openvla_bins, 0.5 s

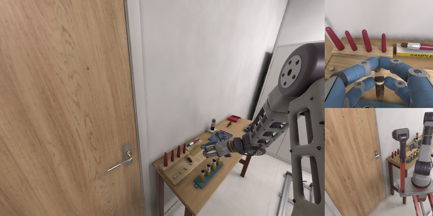R 261 257 669, -60 37 71, 69 -21 69, 0, tips 18 -7 146, 18 7 145, -18 15 146, -18 -13 146. Base. Camera 617, 0 -94 -34

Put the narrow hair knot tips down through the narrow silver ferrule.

137 130 100 178 103 171 0 128 128 128 128 128 128 128 128 128 128 128 128 128 128 128
